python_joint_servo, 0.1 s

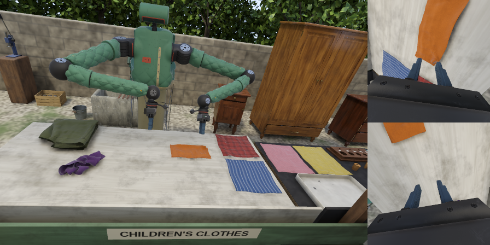R joints 83 28 -100 119 57 -83 10, 656 30 959, 34 -1 -94, 94 -8 34, 41. L joints 56 75 -80 131 41 -64 -19, 621 366 920, 48 0 -88, -87 -8 -48, 36. Torso joints 764. Base. Camera 1654 65 1565, -86 14 -48, 9 99 12
right.servo_j([1.440, 0.492, -1.748, 2.074, 0.998, -1.446, 0.172])
right.gripper.move(0.041)
left.servo_j([0.985, 1.304, -1.404, 2.281, 0.719, -1.125, -0.333])
left.gripper.move(0.036)
torso.move(0.764)
base.move(0.000, 0.000, 0.000)

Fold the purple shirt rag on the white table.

right.servo_j([1.465, 0.567, -1.726, 2.060, 1.096, -1.426, 0.087])
left.servo_j([1.016, 1.267, -1.391, 2.268, 0.801, -1.191, -0.342])
torso.move(0.763)
